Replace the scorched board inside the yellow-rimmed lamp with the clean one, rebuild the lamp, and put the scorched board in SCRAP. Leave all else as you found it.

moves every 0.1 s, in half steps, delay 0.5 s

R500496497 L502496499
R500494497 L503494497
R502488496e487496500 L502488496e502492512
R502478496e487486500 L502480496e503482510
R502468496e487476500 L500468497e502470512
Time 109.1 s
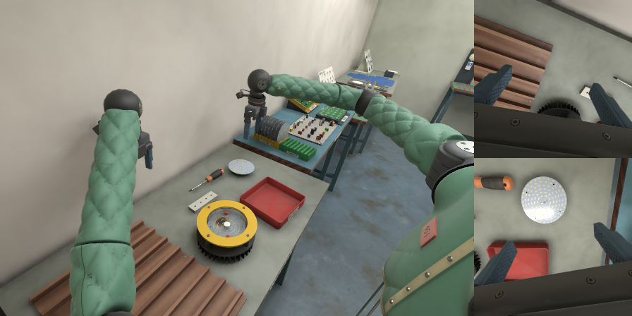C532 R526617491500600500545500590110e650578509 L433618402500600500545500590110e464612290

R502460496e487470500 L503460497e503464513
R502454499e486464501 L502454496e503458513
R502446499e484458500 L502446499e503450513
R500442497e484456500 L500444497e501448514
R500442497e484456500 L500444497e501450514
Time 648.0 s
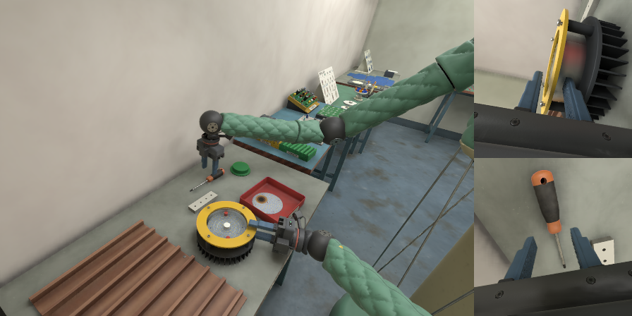C532 R484651465500600501575501434049e610603485 L521645386403501525501600500030e617599263

R504530499
R503522500
R502510499
R502500499
hold
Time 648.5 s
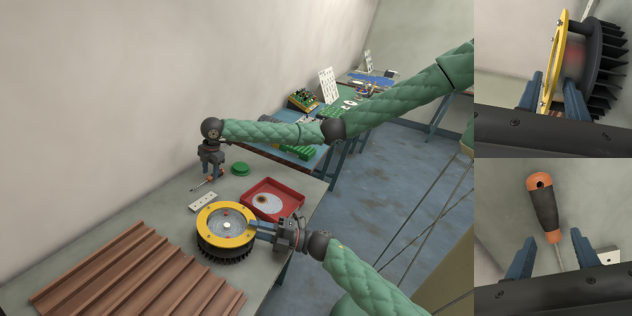C532 R485660465500600501575501434049e611604484 L521645386403501525501600500030e617599263

R503496500500502500494
hold
hold
hold
R503496500498500501494
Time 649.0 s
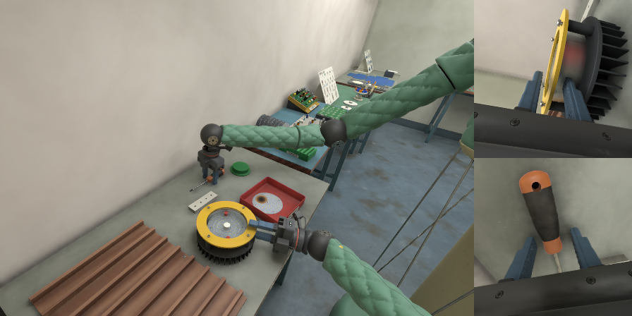C532 R485664465500600501575501434049e611605483 L521645386403501525501600500030e617599263

hold
R503498500500500500494
hold
R502496499500498500494
hold
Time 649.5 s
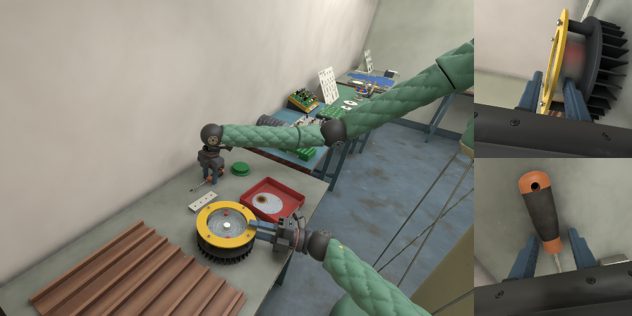C532 R485664465500600501574500433037e612605483 L521645386403501525501600500030e617599263

R503496500500500500494
hold
R503496500500500500494
hold
hold
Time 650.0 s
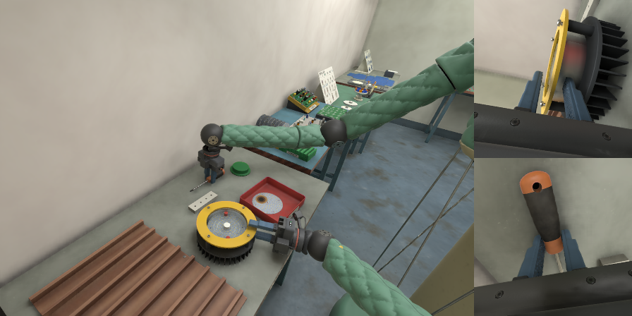C532 R485665465500600500575500434025e612605483 L521645386403501525501600500030e617599263

Re481482505
R500496500e475468523
Re475460536
Re473458537
R503496500e473456537
Re471454534
Re471452531
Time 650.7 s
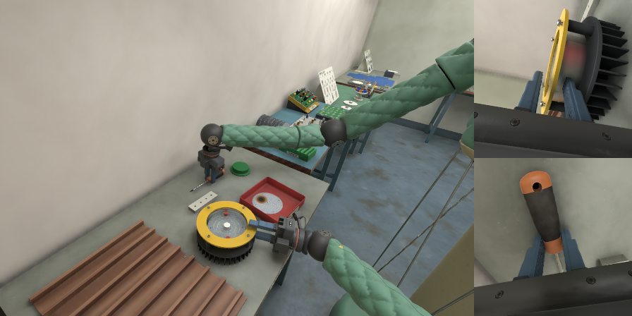C532 R485665465500600501575500434025e611603486 L521645386403501525501600500030e617599263

Re470452524
Re470450520
Re468450518
Re467452514
Re471456508
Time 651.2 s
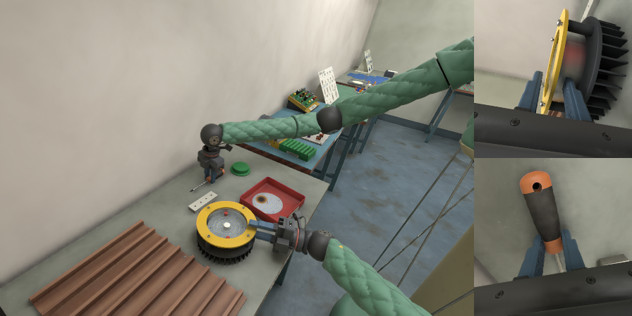C532 R485665465500600501575501434025e608595497 L521645386403501525501600500030e617599263

hold
hold
hold
hold
R502466499e485484494 L529496492
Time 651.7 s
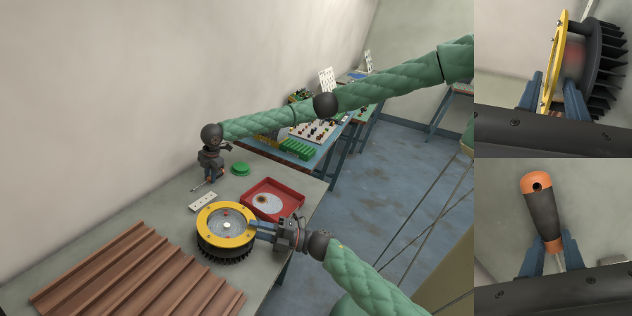C532 R485665465500600501575500434025e602580508 L521645386403501525501600500030e617599263

R503432497 L556494486
R503400495497496503500 L566480483499500496500
R510394487494492505500 L559464483498500491500
R512408477488482510500 L537460488495500481500e496476473
R516434466480474514500 L516464495492498471500e476466480
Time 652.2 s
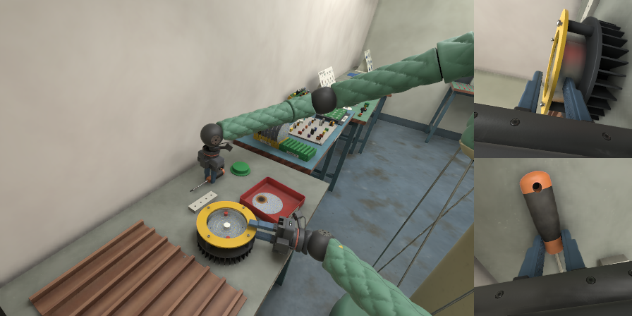C532 R486663465500600501575500434025e601578509 L522645386403501525501600500030e618599262

R518456462479470515500 L503466500491500464500
R518464462479470515500e518504516 L503468500490500462500
R520470461479470515500e518506516 L504468499491500464500
R521470460477470516500 L506468498491500464500
R524472460477470516500 L506468498491500464500
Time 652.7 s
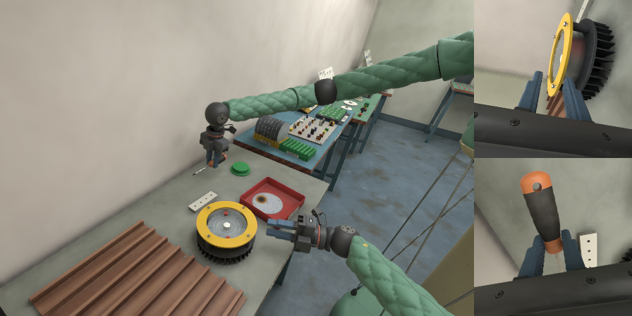C532 R488640461494599492582501443025e605573520 L534638383404515524514599496030e620595253

R523470461477470516500 L506466498491500464500
R523470461477470516500 L507468497491500464500
R523474461479470515500 L507468499489502465503e452448508
R523472461479470515500 L493468511491516476500
R524472460477470516500 L476466522496530488505
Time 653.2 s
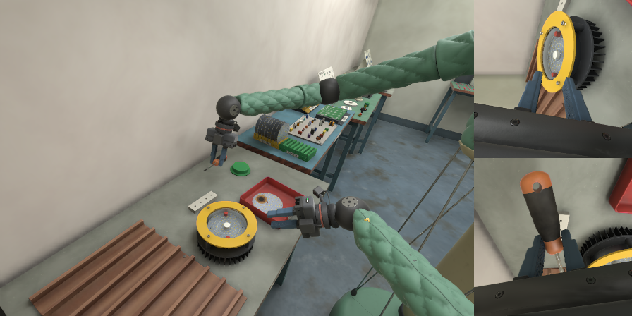C532 R492634452486595472593503465025e611574526 L535631383413545522543589489030e614587250

R524472460477472516500 L469472525497538497500
R526470459477470516500 L465466526499540498503
R526468459479470515500 L467466526499540498500
R525472464481466518500 L469466525499538498503
R517482476493450539500 L469468525499538498500
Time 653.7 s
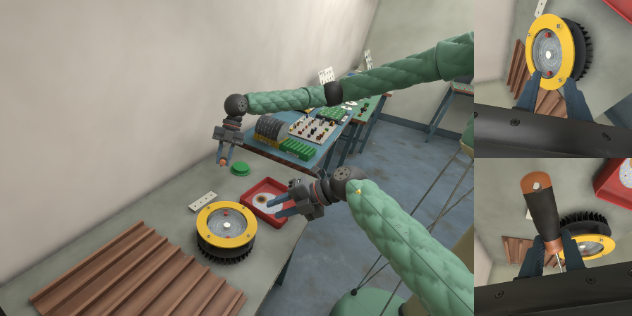C532 R498627441484584447599514492025e619579530 L533622385431568525564573476035e602572249

R507492492504434562500 L469468525497538497503
R502494499510426572500 L470470527497540497500
R503496500512424575500e487500490 L472468525497540497503
R503496500512422578500 L472466525497540500500e447408530
R503496500510424576500 L472466525497538500503e448408537
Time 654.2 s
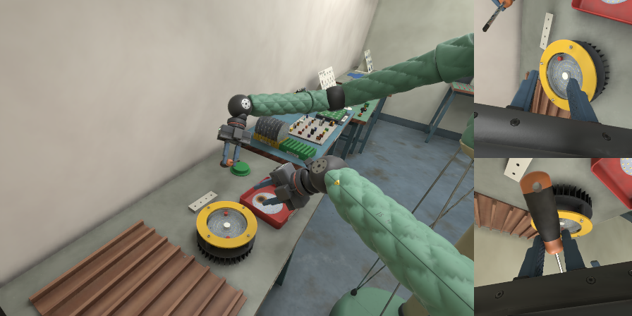C532 R504621432489571431592534521025e622583529 L524614392444569546552572454041e594557248

R502496499510422576500 L470466524497538497500e450414546
R503496497513422577500 L472466523497538497503e457432548
R503496500512424575500 L472466523497538497500e467464545
R503496500512424578500 L472468523496540498503e474500547
R502496499512422578500 L475468523499540498500e478524549
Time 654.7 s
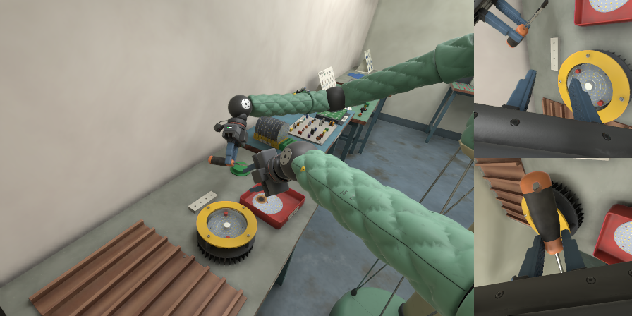C532 R503620432490570429521571567025e623584529 L516607399464572560533570437050e582535253

R503496497512424575500 L476468522499540498503
R503496497512424575500 L475470523499540498500
R503498497511430571500 L477480529499538498500
R503496497507452546500 L485510545499530498500e471540585
L497540559497518500500
